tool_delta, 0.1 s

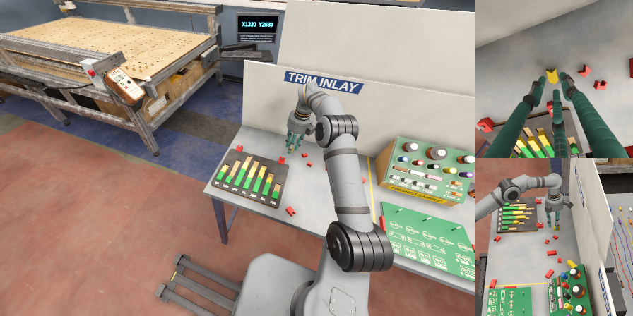R 270 651 612, 1 100 1, 100 -1 6, 36. Base. Camera 680, 0 77 64, 100 0 0

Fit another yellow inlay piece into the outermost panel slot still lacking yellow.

R500500509500500500500 B500500500
